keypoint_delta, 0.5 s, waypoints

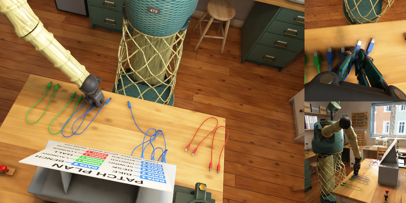R -155 1124 621, 10 98 16, 83 0 -55, 11. Base. Camera 1146, 10 86 49, 99 -12 0

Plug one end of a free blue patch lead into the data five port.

R507470488497499498481500513 B500500500
